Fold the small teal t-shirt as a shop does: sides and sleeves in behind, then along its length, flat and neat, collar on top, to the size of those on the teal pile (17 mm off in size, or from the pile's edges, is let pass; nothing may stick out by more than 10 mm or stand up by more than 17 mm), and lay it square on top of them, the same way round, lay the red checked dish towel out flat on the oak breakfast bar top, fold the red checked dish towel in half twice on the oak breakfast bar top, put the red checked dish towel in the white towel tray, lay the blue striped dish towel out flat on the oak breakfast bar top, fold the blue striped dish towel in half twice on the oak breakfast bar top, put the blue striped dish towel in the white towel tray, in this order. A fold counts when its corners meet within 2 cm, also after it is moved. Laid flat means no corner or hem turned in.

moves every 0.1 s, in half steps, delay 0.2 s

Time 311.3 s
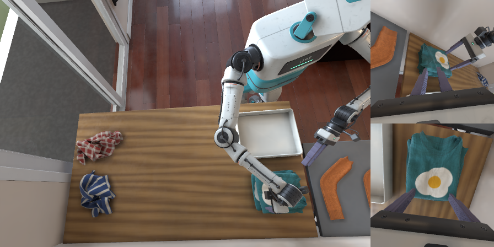C572 R577756241500600498506498400111e529706297 L622744273453552429428431496030e712706369

R497522503500500500497
R491510506
R490510508500500500490
R488510509500498502490
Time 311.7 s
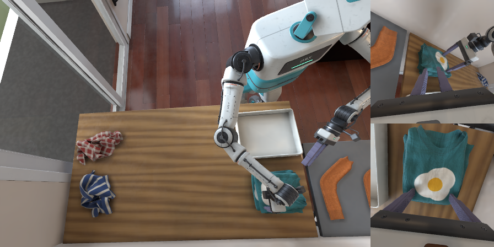C572 R577762241501600498507498400113e528708298 L622743274453552429428431496030e712706369

R486510509500498502506
R485510507500500502500
R487516507
R493520504
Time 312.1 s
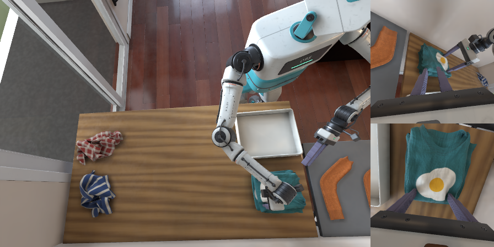C572 R576762243501600498507498400103e526709299 L622744274453552429428431496030e712706369

R493526504
R493530504
R493530504
R493526504 L500502498
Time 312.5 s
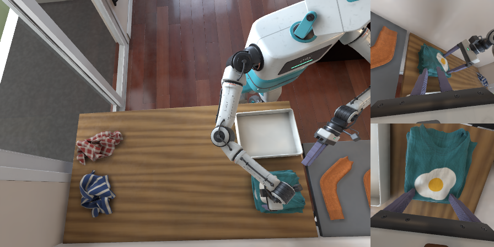C572 R575762243501600498507498400113e525709299 L622743274453552429428431496030e712706369

R493508504
R493486504
R494468501
R494452501
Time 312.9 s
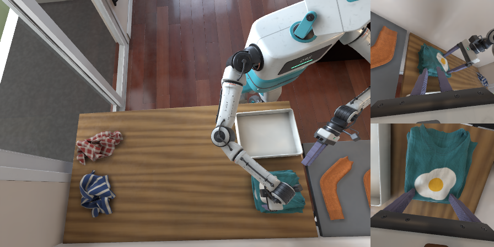C572 R575762243501600499507499400113e525709299 L622744274453552429428431496030e712706369

R484450500
R469452497e475470499
R460454497e467460499
R463458498e469464501
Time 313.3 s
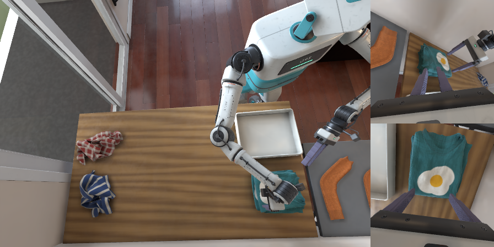C572 R572753243500600498507498400113e524706299 L622743274453552429428431496030e712706369

R480476500
R494492499
hold
R500500500
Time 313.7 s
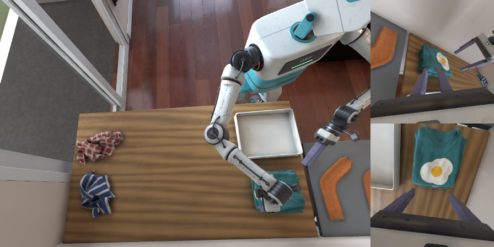C572 R565745243500600498507498400113e518699299 L622744274453552429428431496030e712706369

R503500497500500498477
R520504481496500491500
R539506463494500481460
R547508455491498477460
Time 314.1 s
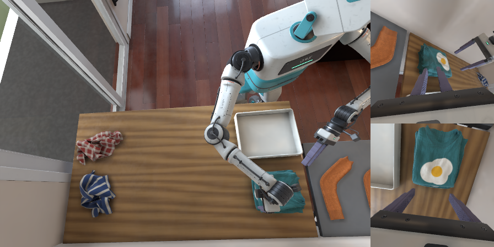C572 R565745243501600498507498400113e518699299 L622744273453552429428431496030e712706369

R547508455491498477460
R547506455491500477500
R547506455490500475476
R547506455490498475500
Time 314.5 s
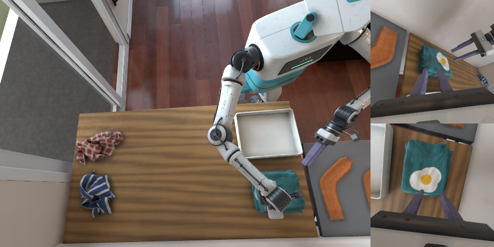C572 R576747232518598492507491401046e524701297 L622744273453552429428431496030e712706369

R547506453491500477475
R547506455491500477500
R548506457491500477500
R552512468493500487500
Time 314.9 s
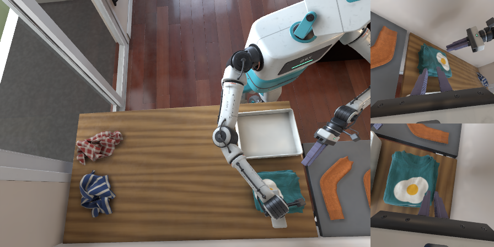C572 R585748223533593487505484401001e528702297 L622744273453552429428431496030e712706369

R559518481
R562522486
R562524486
R562520484
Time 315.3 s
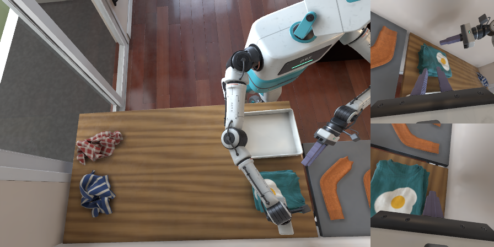C572 R597750216543589483504480402000e538702295 L622744273453552429428431496030e712706369

R559522487
R536536494
R512548499
R500554500
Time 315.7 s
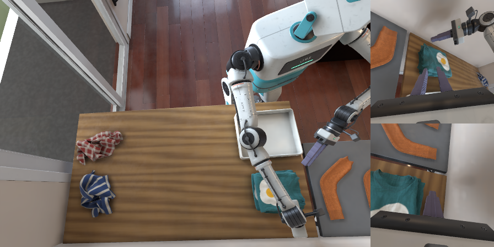C572 R612756213543589483504480402000e558696295 L622744273453552429428431496030e712706369

R502550502
R504530507
R501508514
R496500519
